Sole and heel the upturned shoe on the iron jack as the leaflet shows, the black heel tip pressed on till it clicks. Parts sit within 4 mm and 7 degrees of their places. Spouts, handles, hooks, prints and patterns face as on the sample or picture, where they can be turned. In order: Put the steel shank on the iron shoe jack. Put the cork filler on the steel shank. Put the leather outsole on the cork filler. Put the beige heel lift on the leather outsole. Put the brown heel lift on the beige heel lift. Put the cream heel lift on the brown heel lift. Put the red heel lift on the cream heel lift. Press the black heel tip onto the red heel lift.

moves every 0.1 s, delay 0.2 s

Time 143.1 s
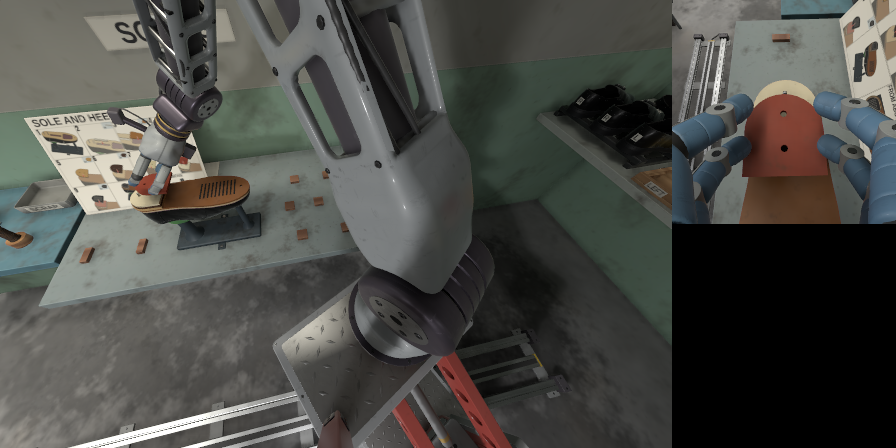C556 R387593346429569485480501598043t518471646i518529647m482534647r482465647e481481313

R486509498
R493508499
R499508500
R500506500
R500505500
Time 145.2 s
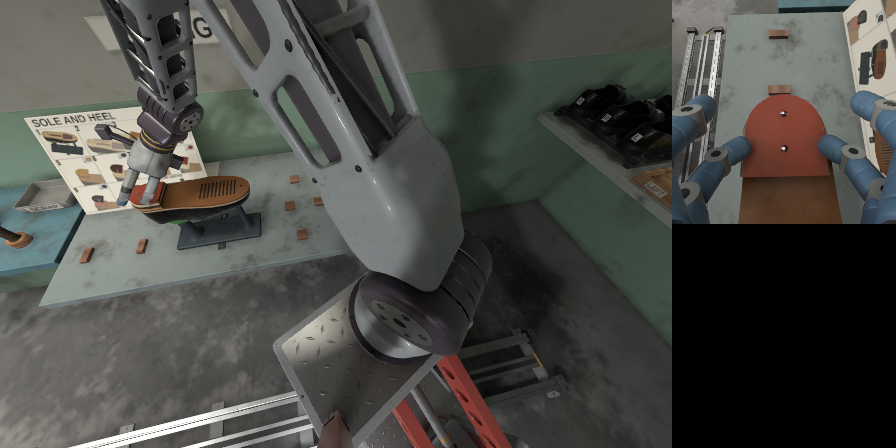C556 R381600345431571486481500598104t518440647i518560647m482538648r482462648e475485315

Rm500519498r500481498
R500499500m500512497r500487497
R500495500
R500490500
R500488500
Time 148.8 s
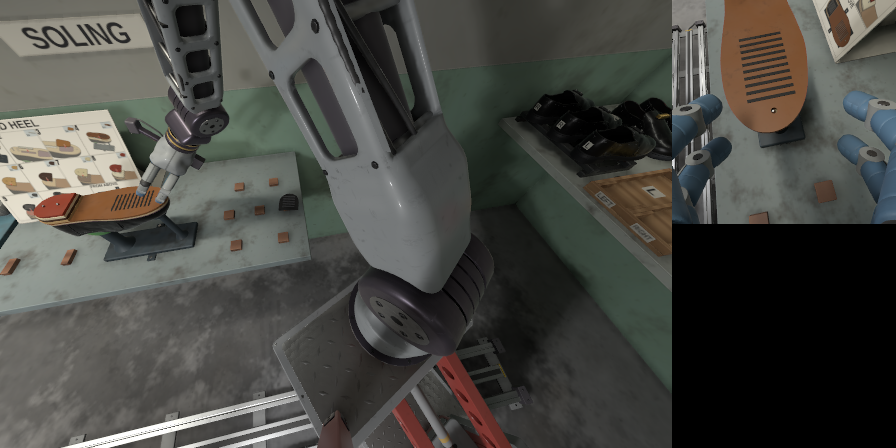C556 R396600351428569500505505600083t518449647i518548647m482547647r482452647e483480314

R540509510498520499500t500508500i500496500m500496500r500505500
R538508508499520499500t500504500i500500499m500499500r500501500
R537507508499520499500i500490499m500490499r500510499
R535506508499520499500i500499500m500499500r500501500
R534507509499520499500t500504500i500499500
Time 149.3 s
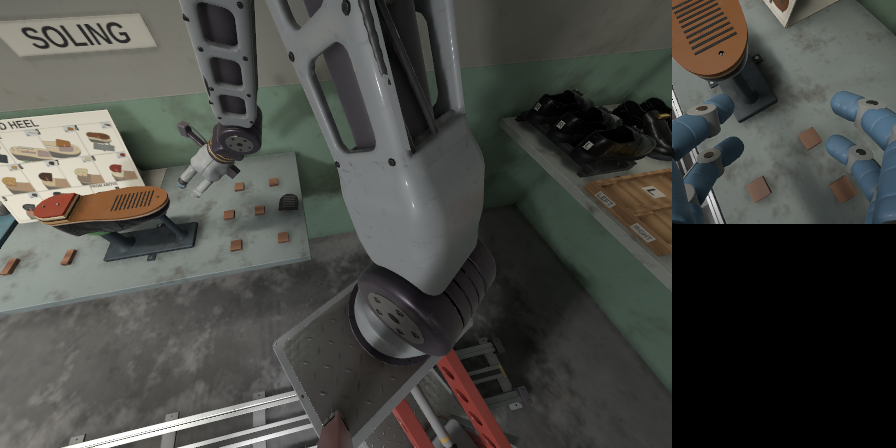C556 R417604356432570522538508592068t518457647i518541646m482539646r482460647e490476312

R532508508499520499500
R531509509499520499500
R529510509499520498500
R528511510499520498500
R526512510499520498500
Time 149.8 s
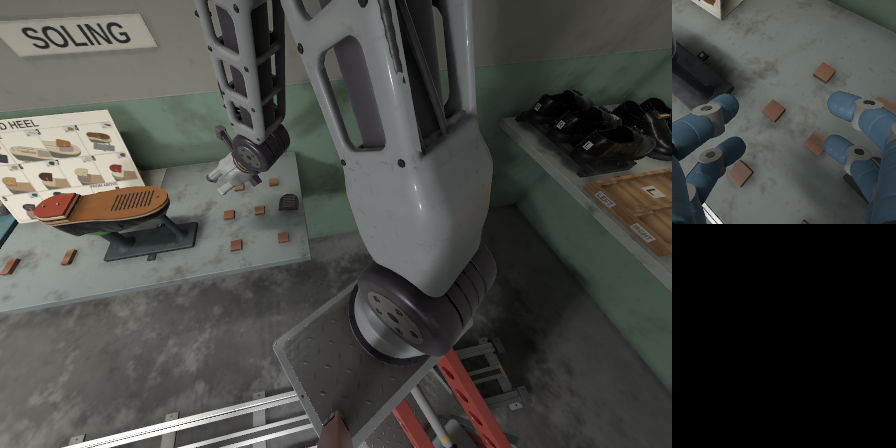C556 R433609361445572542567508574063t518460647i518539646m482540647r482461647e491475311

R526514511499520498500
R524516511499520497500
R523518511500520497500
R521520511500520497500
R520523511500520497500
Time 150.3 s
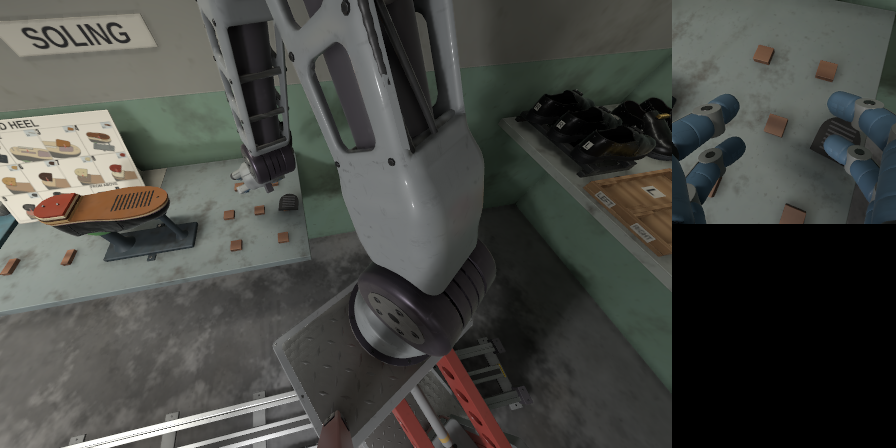C556 R447616367465574557588506547063t518460647i518539646m482540647r482460647e487478313

R518526512500520497500
R517529512501519496500
R514532511501518496500
R511533511501516497500
R506532511501511498500
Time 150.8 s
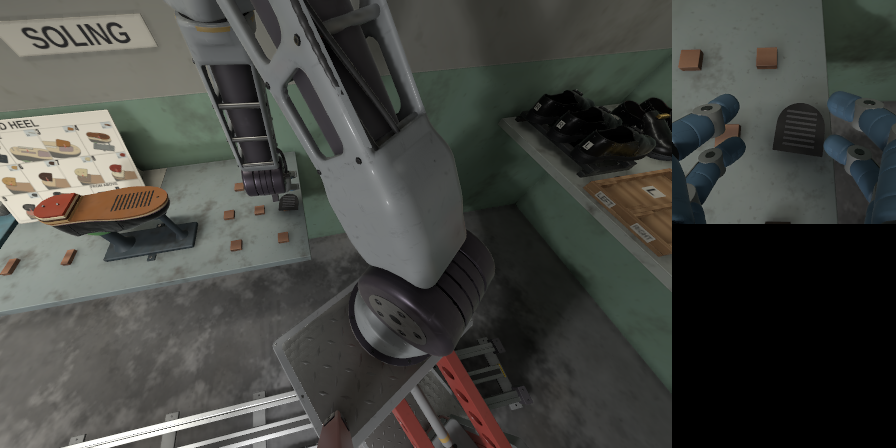C556 R457629373490575565599500515063t518460647i518539646m482540647r482460647e475489321

R503528511
R500521508
R500514506
R500507503
R500503502
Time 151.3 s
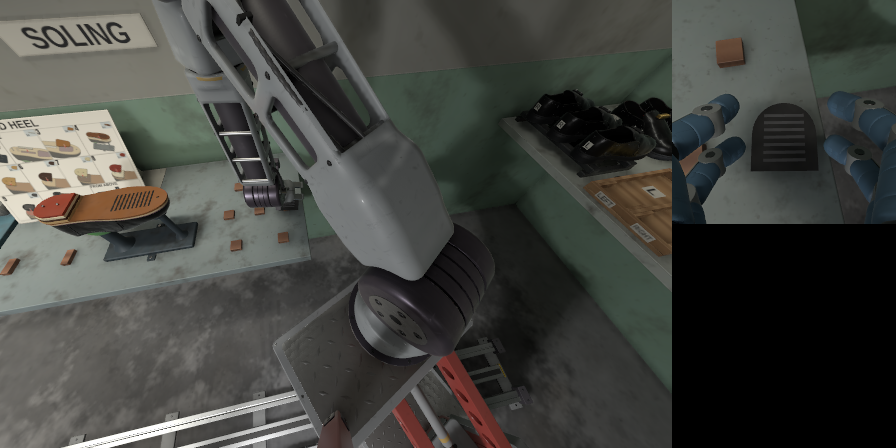C556 R459642377498575566600498505063t518460647i518539646m482540647r482460647e467501330

hold
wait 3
R499500500
hold
hold
hold
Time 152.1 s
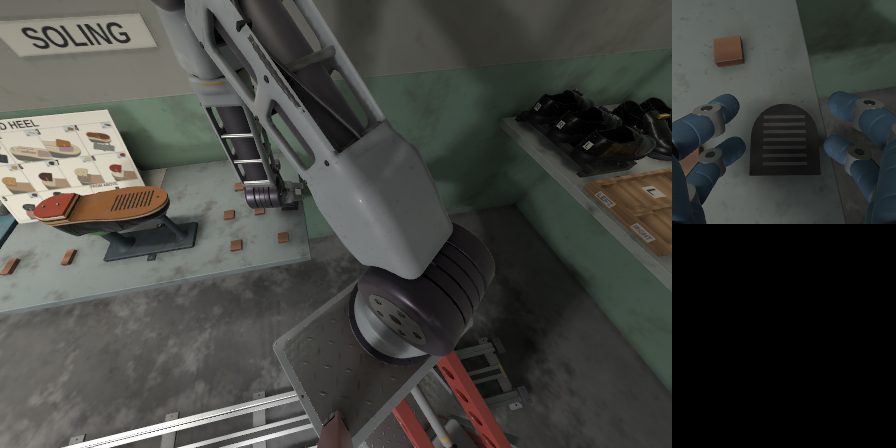C556 R458643378497575566600498506063t518460647i518539646m482540647r482460647e466502330

R500503501500501500500
R501506502
R501509502
R501509502
R500509501
R500508500
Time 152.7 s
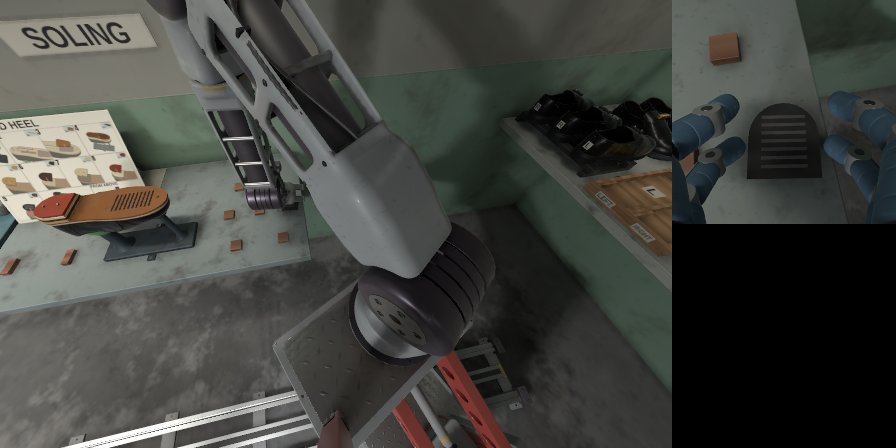C556 R459646379498575566600498505063t518460647i518539646m482540647r482460647e465504332

R500507500
R499506500
hold
hold
hold
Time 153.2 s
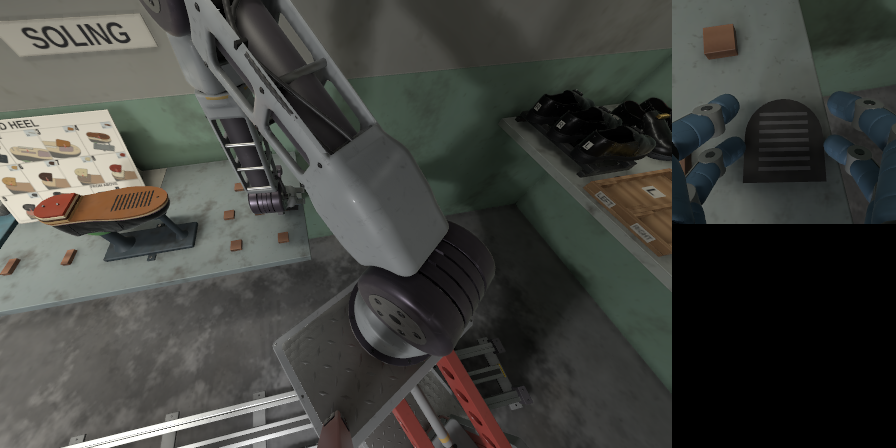C556 R459649379498575566600498505063t518460647i518539646m482540647r482460647e463508333

Rt500504500i500497500m500497500r500504500
Rt500507500i500493500m500493500r500507500
Rt500510500i500490500m500490500r500510500
Rt500505500i500495500m500495500r500505500
Rt500505500i500495500m500495500r500505500
Rt500502499m500496499r500504499
Rt500509497i500488497m500486497r500514497
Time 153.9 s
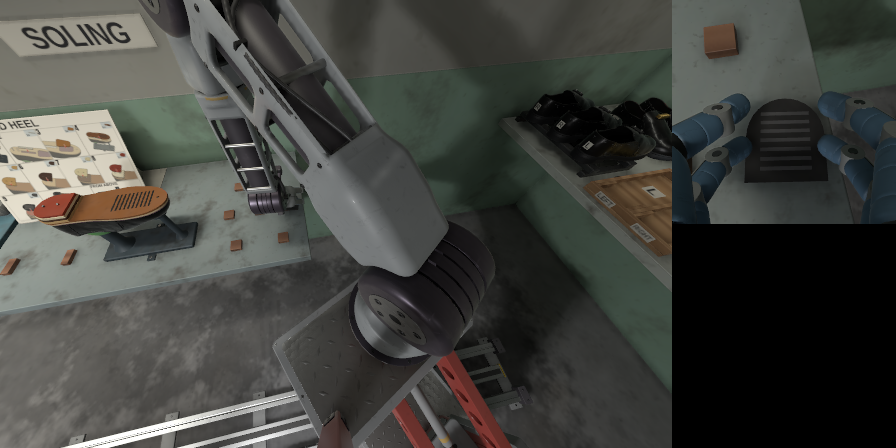C556 R458649379498575566600499505047t518469647i518532647m482535647r482466647e463507333

Rt500515495i500478493m500475493r500524493
Rt500519493i500473490m500468489r500532489
Rt500511497i500484494m500471491r500529491
Rt500487505i500517506m500494500r500505500
Rm500493500r500506500
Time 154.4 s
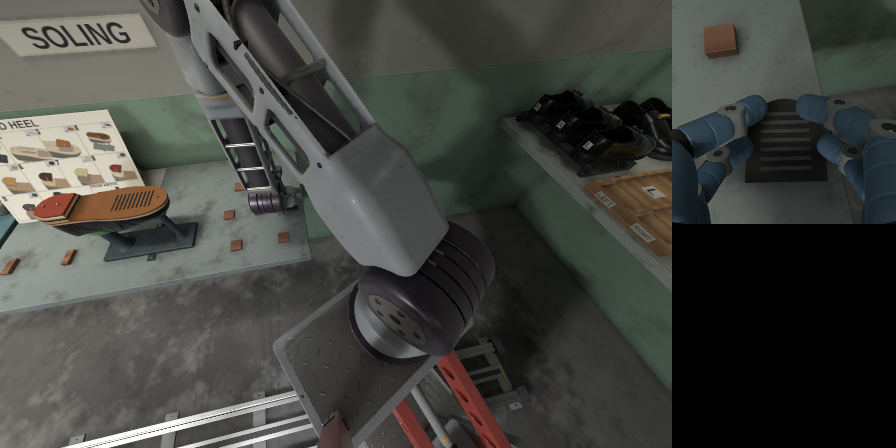C556 R459649379498575566600499505005t518487641i518508639m482534647r482467647e464507333

Rm500492500
R500501500m500491499r500507499
Rt500499500m500490499r500508499
R500501500m500489498r500509499
R500496500m500488498r500510499
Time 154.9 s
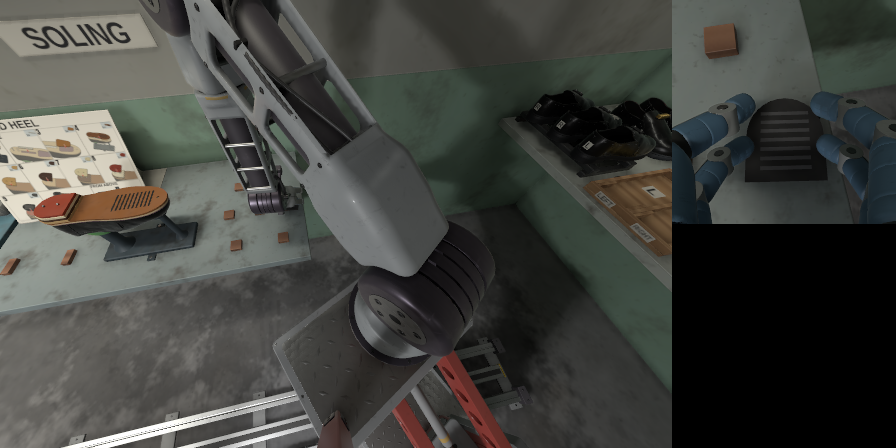C556 R459649379498575566600499505041t518472647i518528647m482534648r482467647e464507333

R500490500m500487498
R499481500501497499500m500486497r500512498
R497474500501495498500m500486497r500513497
R492465499500491498500m500485497r500514497
R486460497500487498500m500484496r500515496
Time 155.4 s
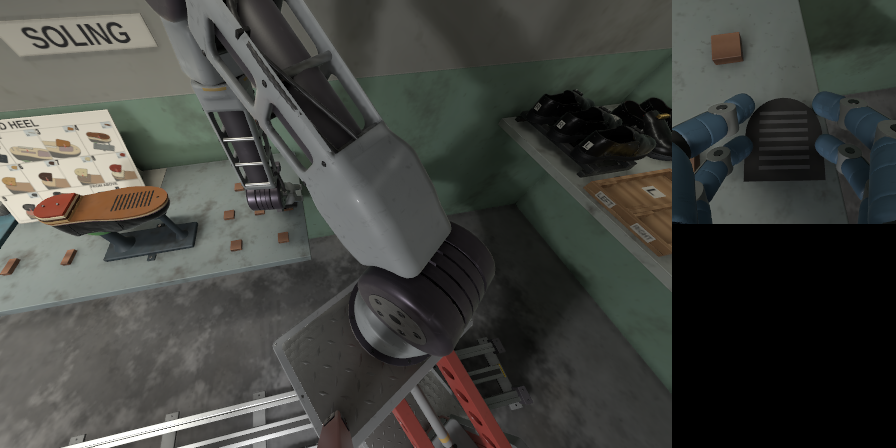C556 R458642378497574567600497508041t518472647i518529647m482533648r482466648e467501330

R478456495499484498500r500516496
R470456493498482498500m500483496r500517496
R462458493498481498500m500482495r500518495
R458463492498480499500r500519495
R454469492497480499500m500481495r500520495
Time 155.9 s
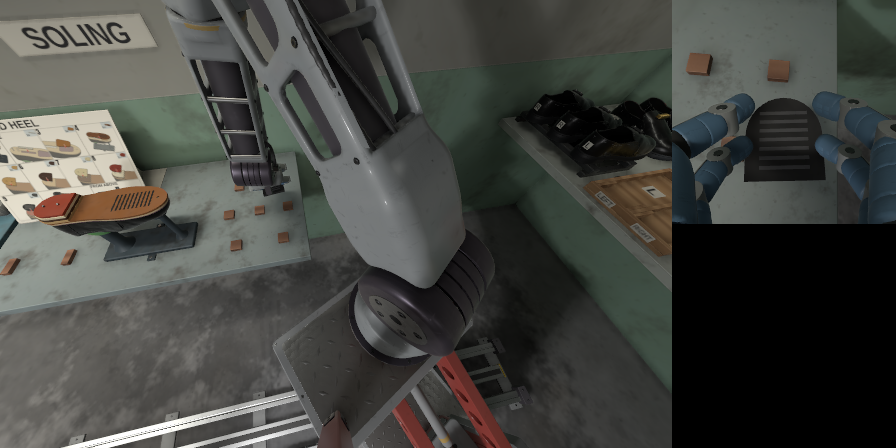C556 R445621376481576562593494535041t518472647i518529647m482533648r482466648e479484317

R452471491497480499500m500480494r500521494
R450475491497481499500m500479494
R450476490497481500500m500478493r500522493
R449479490497481500500r500523493
R449479488498480500500m500477493r500524493
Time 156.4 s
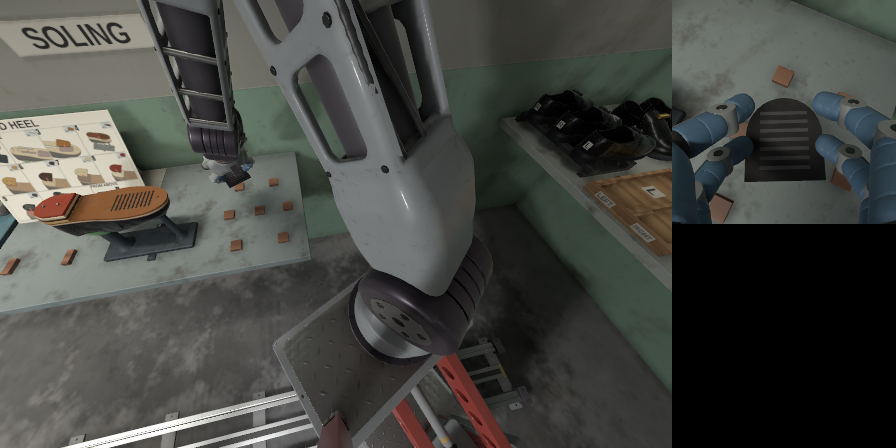C556 R420608371464580549576495565041t518472647i518529647m482533647r482467647e483478309

R447482487498480500500m500476493r500525493
R447482486498481500500m500475492r500526492
R447483485498481500500
R447483483499481501500m500474491r500527491
R447485482499480502500m500473491r500528491
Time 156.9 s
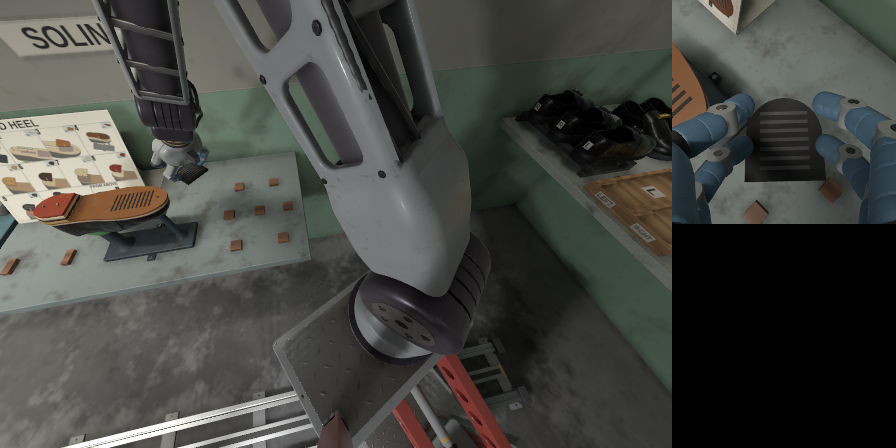C556 R394599364451581531550498586041t518472647i518529647m482533647r482467647e479480307

R447486480499480502500r500529490
R448489479499480502500m500472491
R449490477499480503500m500471490r500530490
R451492476500480503500m500470490r500531489
R452493476500481504500m500470489r500532489
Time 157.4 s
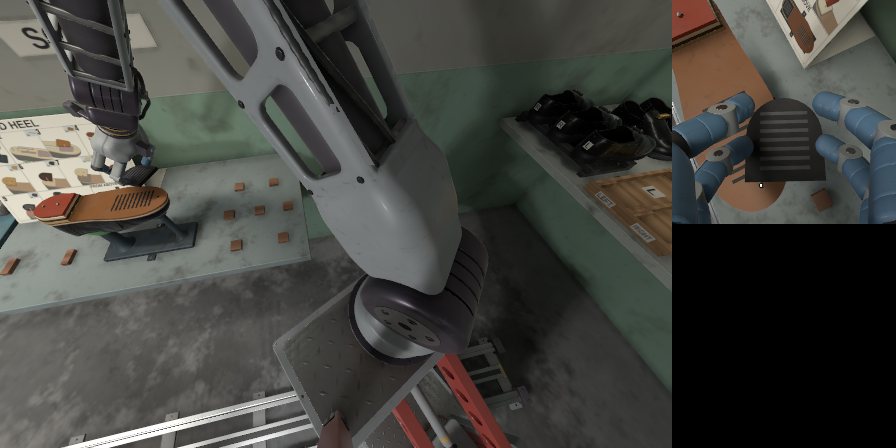C556 R367593353441580511518500598041t518472647i518529647m482533647r482467647e469486308

R456496476500482504500m500469489r500532488
R462498478499484504500m500468489r500533488
R469500481499487504500m500467488r500534488
R475501485500490503500r500535487
R482502488500492502500m500466487
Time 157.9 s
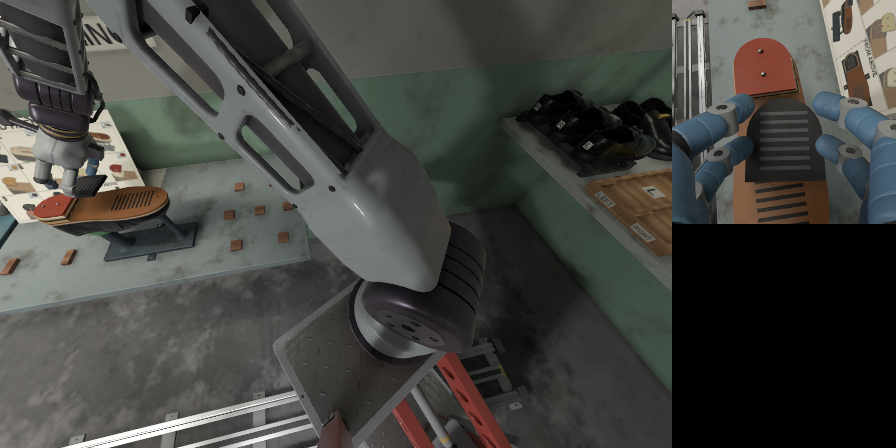C556 R346591341436576492488501599041t518472647i518529647m482533647r482467647e459495309

R488502492500494502500m500465487r500536486
R494503497r500537486
Rm500464486
Rr500538486
Rm500463486r500538485
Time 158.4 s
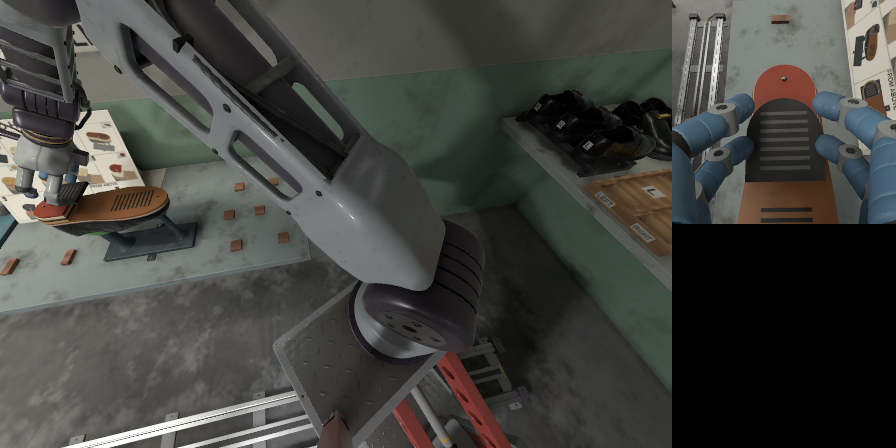C556 R340592337435575487480500598041t518472647i518529647m482533647r482467647e455499309

Rm500463485r500539485
Rm500462485
Rr500540484
R496500499m500461485
R490500498r500541484
R481501496500500499500m500460484
R475502495501501498500
R474504495501501498500m500459484
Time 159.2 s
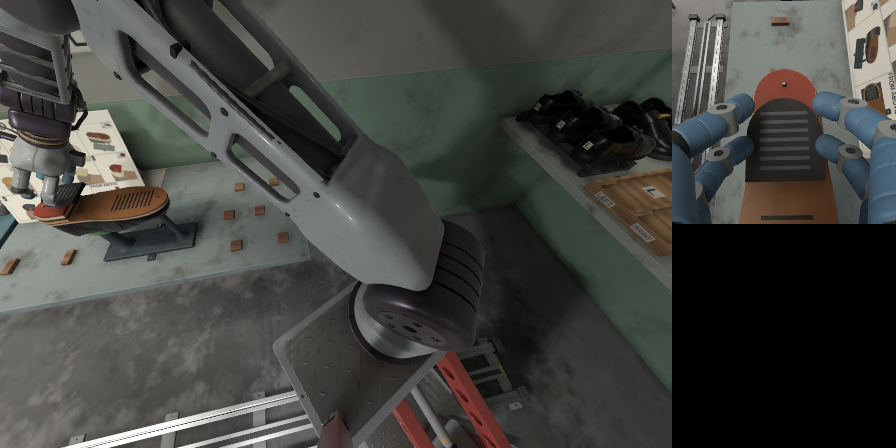C556 R337592337435575487480500598041t518472647i518529647m482533647r482467647e453501309

R477507495501501498500
R485508497
R492508498
R497507500
R499506500
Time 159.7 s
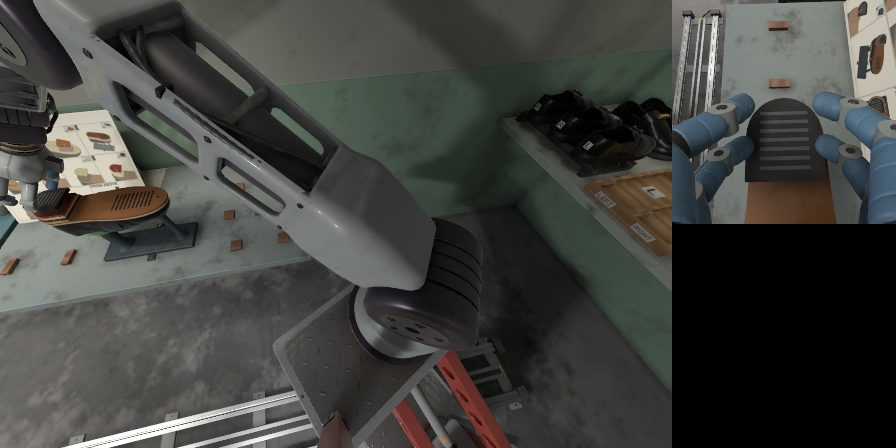C556 R327596335437577488481500598041t518472647i518529647m482533647r482467647e446509308

R500505500
R501505500
hold
hold
hold
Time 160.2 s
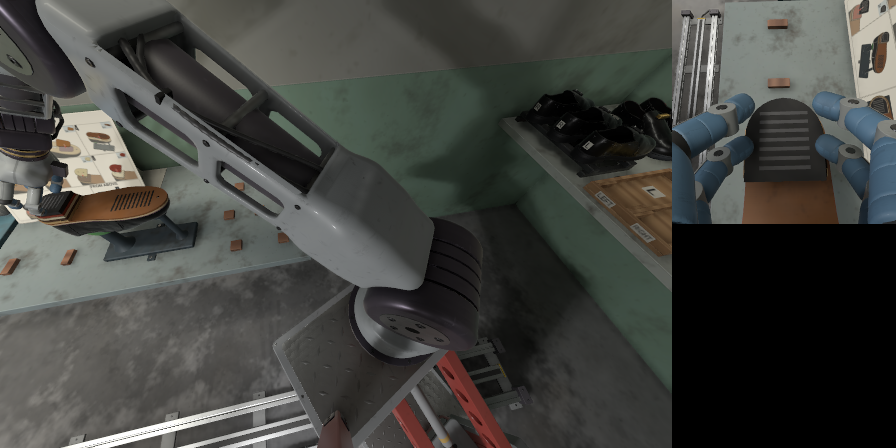C556 R327598335437577488481500598041t518472647i518529647m482533647r482467647e445510309

R499503500
R498505500
R498508499
R497512499
R496514499
R496515499
R496516499
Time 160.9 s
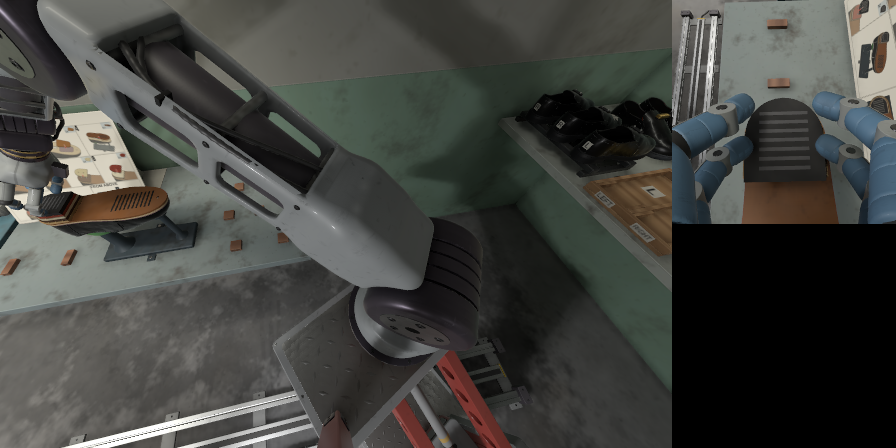C556 R327598335437577488481500598041t518472647i518529647m482533647r482466647e445511309

R495517499
hold
hold
hold
R497512499
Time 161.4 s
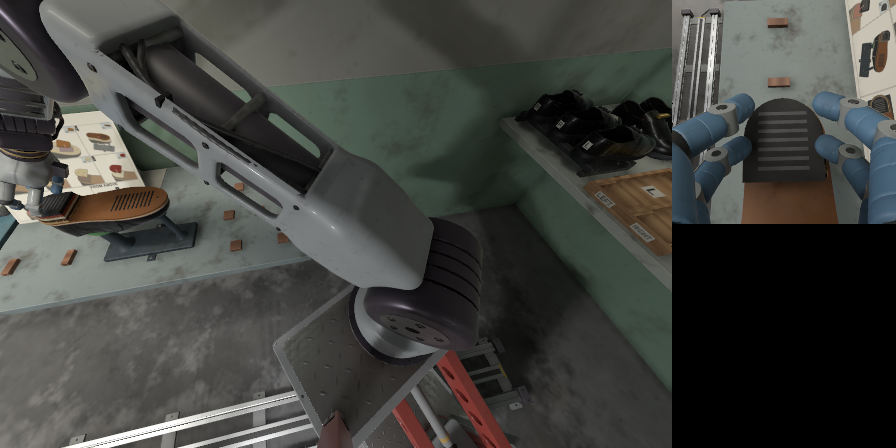C556 R326599335438577488481500598041t518472647i518529647m482533647r482465647e444511309

R498507500
R500502500
R501498500
R501497500
hold
hold
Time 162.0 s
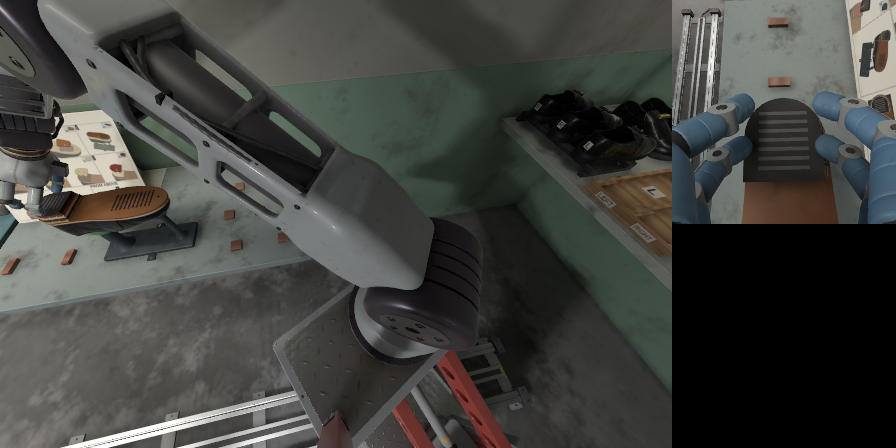C556 R327598335438577488481500598041t518472647i518529647m482533647r482466647e446510309

R500498501t500496500i500504500m500463485r500538485
R500500501t500492500i500508500m500466487r500535487
Rt500489500i500510500m500471489r500531489
Rt500489500i500512500m500475491r500527491
Rt500489500i500512500m500480493r500522493
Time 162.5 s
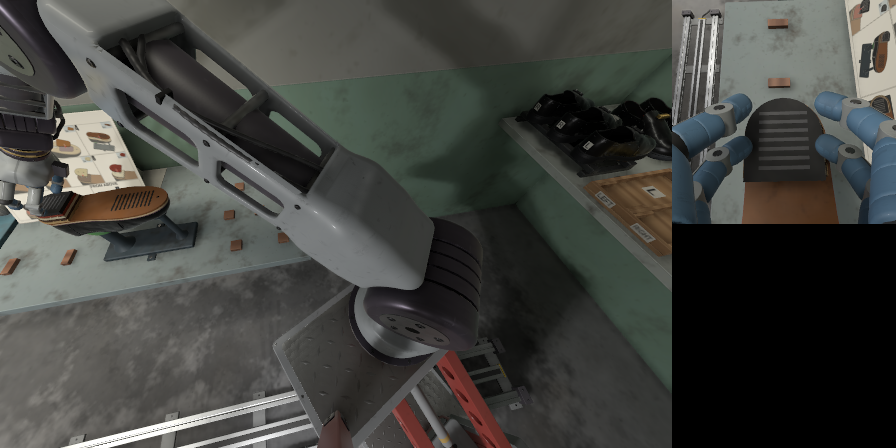C556 R327598335437577488481500598051t518466647i518533647m482533647r482466647e445510309

R500500500t500489500i500512500m500486495r500517495
Rt500488500i500512500m500493497r500511497
Rt500488500i500512500m500501499r500504499
Rt500489500i500512500m500509501r500496501
Rt500489499i500512499m500518502r500487502
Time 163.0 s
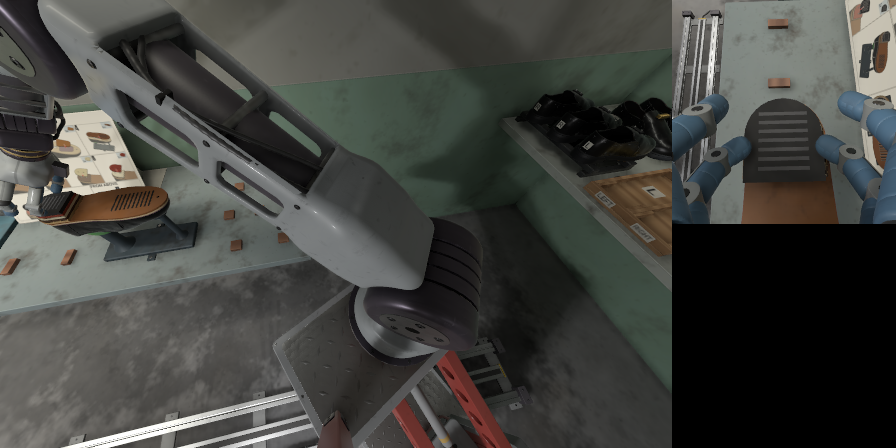C556 R327598335437577488481500598086t518449647i518551647m482533646r482465647e445510309

Rm500525502r500481502
Rt500496500m500522500r500477500
R500500500m500515498r500482498
Rr500488498
Rt500504500i500496500m500500499r500498498
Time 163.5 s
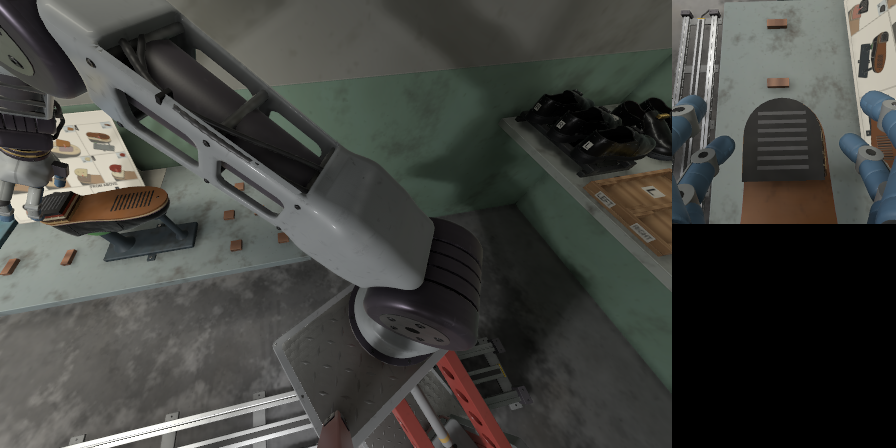C556 R327598335437577488481500598112t518436646i518564646m482559648r482445649e445510309

R500496500t500500499i500500501m500501499r500498499
R501492500t500496500i500504501m500505500r500495500
R502484500t500491500i500509500m500509500r500491500
R505479501t500491501i500510500m500511500r500489500
R511473502t500493500r500493500
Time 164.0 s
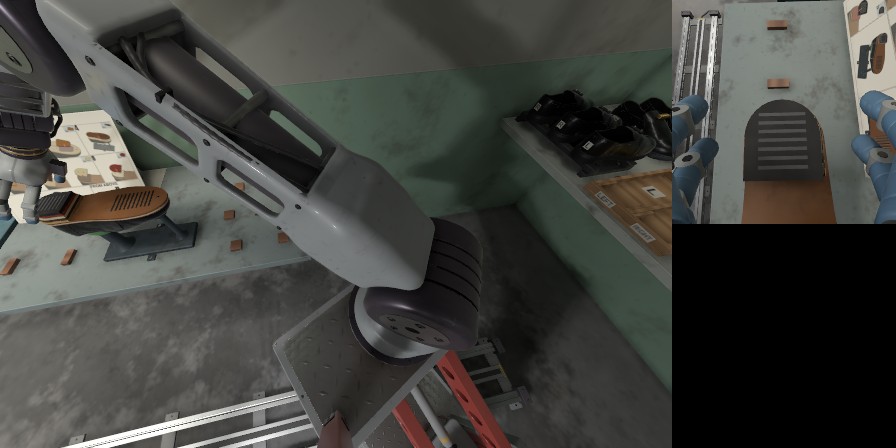C556 R327596335437577488481500598116t518434647i518566647m482565647r482435647e446509308

R517470503i500503500
R522470504
R526473505
R526479506
R522484504
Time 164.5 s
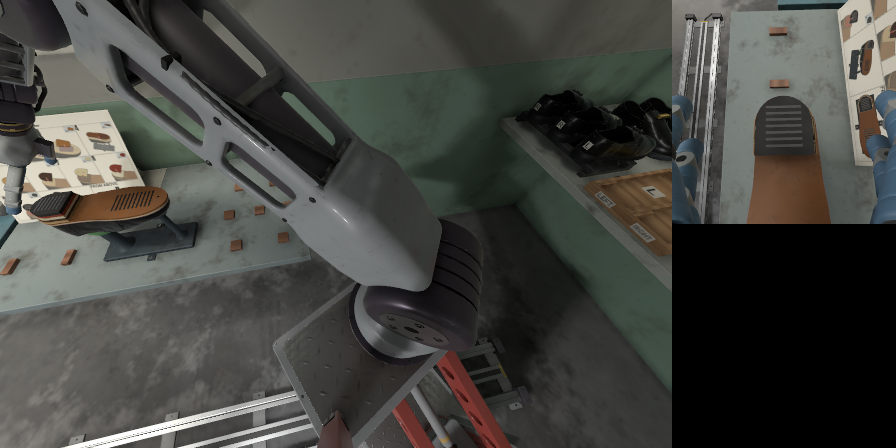C556 R335582337437577488481499598126t518426647i518574647m482574646r482426647e455497307

R516490503
R512494502
R507497502
hold
hold
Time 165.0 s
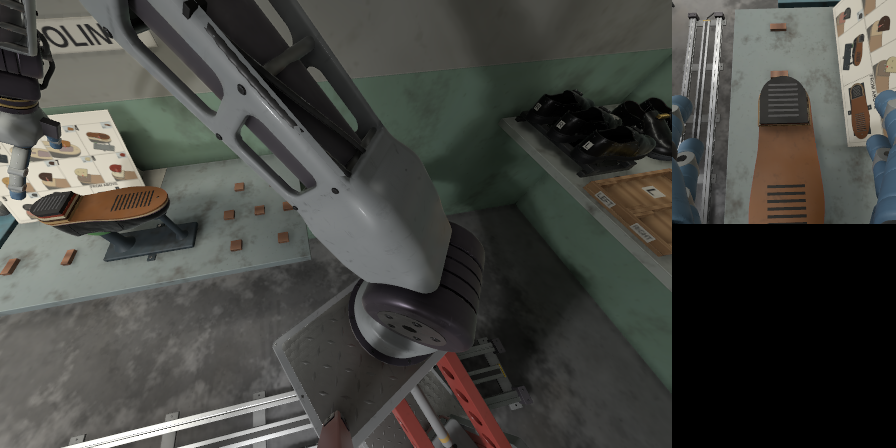C556 R344576338437577488481500598126t518426647i518574647m482574646r482426647e462491307

hold
hold
hold
hold
hold
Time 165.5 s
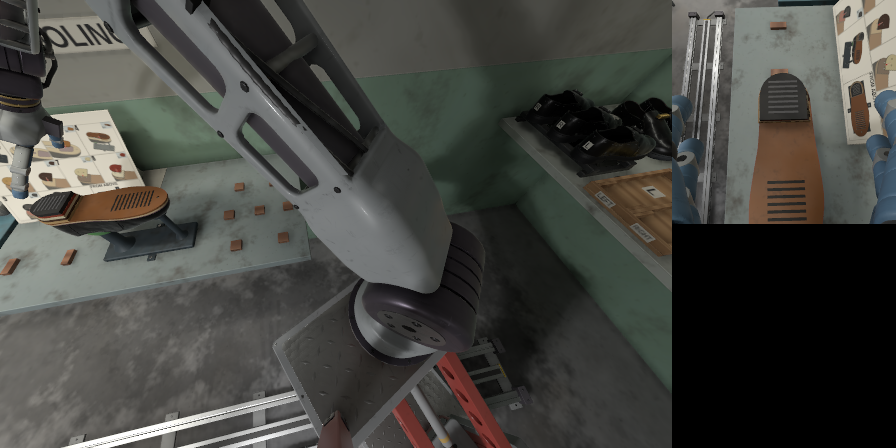C556 R344576338437577488481500598126t518426647i518574647m482574646r482426647e462491307

hold
hold
hold
hold
hold
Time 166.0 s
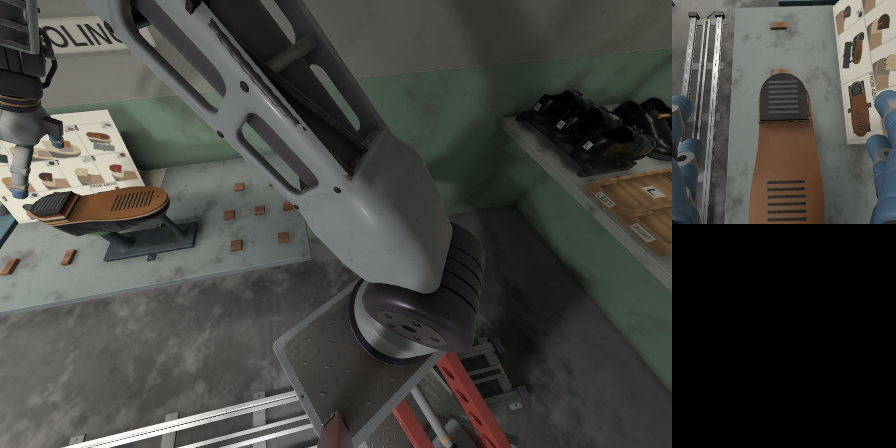C556 R344576338437577488481500598126t518426647i518574647m482574646r482426647e462491307

done
